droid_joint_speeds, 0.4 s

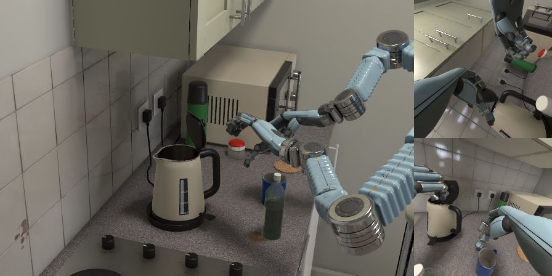R joints 91 34 -93 117 -150 74 -41, 500 107 226, 5 46 -89, 99 -11 0, 34, tips 16 64 127, 25 114 127, 7 115 128, -11 115 123, -28 118 106. L joints 2 70 -17 133 -14 -42 53, 511 267 271, 63 27 -73, -77 38 -52, 85, tips 16 -38 127, 25 -140 128, 7 -140 127, -11 -141 122, -28 -143 106. Torso joints 553. Camera -345 1412 943, 59 -69 -41, -75 -66 4

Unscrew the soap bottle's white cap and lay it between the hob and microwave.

[0.36, -0.57, 0.08, -0.33, 0.68, 0.50, -0.29, 0.68, 0.000, 0.000, 0.000, 0.000, 0.000, 0.000, 0.000, 0.000, 0.000, 0.000, 0.000, 0.000, 0.000, 0.000, 0.000, -0.77, -0.24, 0.55, -0.04, -0.10, 0.67, 0.52, 0.21, 0.000, 0.000, 0.000, 0.000, 0.000, 0.000, 0.000, 0.000, 0.000, 0.000, 0.000, 0.000, 0.000, 0.000, 0.000, 0.000]
